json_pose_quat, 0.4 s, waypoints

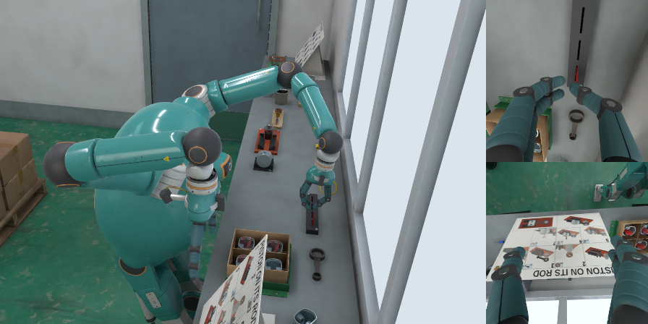R 203 -526 337, 0 0 -100, 0 100 0, 126, tips 0 -75 146, 12 74 147, -12 74 147. L 460 47 94, -13 0 -99, 99 1 -13, 6, tips 0 12 145, 12 -11 147, -12 -11 147. Base. Camera 351 -1299 982, -8 87 -49, 99 12 5
{"right": {"position": [0.203, -0.526, 0.337], "rotation": [0.002, 0.000, 1.000, -0.001], "gripper": 0.126, "thumb": [0.000, -0.075, 0.146], "index": [0.012, 0.074, 0.147], "middle": [-0.012, 0.074, 0.147]}, "left": {"position": [0.460, 0.047, 0.094], "rotation": [0.047, -0.703, -0.708, 0.046], "gripper": 0.006, "thumb": [0.000, 0.012, 0.145], "index": [0.012, -0.011, 0.147], "middle": [-0.012, -0.011, 0.147]}, "base": [0.000, 0.000, 0.000]}

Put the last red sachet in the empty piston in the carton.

{"left": {"position": [0.473, 0.046, 0.073], "rotation": [0.048, -0.706, -0.706, 0.039], "gripper": 0.012, "thumb": [0.000, 0.015, 0.145], "index": [0.012, -0.015, 0.147], "middle": [-0.012, -0.014, 0.147]}}
